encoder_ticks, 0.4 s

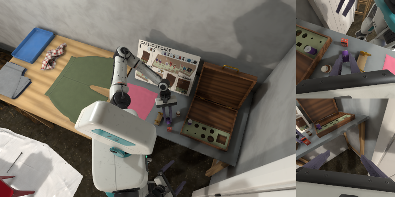R joints -34 40 -31 137 -4 -33 43, 300 -82 809, 65 51 -56, 36 -86 -37, 128. L joints 62 88 -93 123 107 -47 -70, 298 244 841, 0 -57 -82, -100 -2 1, 25. Torso joints 378. Base. Camera 208 -227 2114, -1 46 -89, 99 -13 -8
1666,2503,1697,3605,2003,1675,2543,128,2748,3045,995,3451,3266,1511,1252,25,378,0,0,2048

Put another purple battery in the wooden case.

1666,2503,1697,3605,2003,1675,2543,128,2759,3054,1008,3459,3275,1490,1282,0,378,0,0,2048
